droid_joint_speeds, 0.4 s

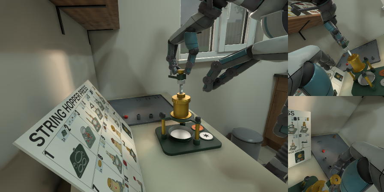R joints 141 19 -120 118 88 -91 144, 594 -26 288, 1 -1 -100, 61 -79 1, 22, tips 21 37 153, 34 79 155, 8 80 154. L joints -18 110 14 133 44 2 41, 535 192 235, 26 -36 -89, -51 73 -45, 119, tips 21 14 152, 30 -130 154, 6 -130 154. Torso joints 515. Base. Camera 742 436 344, -1 -95 -30, -100 4 -7

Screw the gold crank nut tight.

[0.05, 0.40, -0.06, 0.34, -0.71, 0.68, -1.21, 0.76, 0.000, -0.010, 0.000, 0.000, 0.009, 0.000, 0.000, 0.009, 0.000, 0.01, 0.00, -0.01, 0.00, 0.00, 0.00, 0.00, 0.00, 0.000, 0.000, 0.000, 0.000, 0.000, 0.000, 0.000, 0.000, 0.000, 0.000, 0.000, 0.000, 0.000]
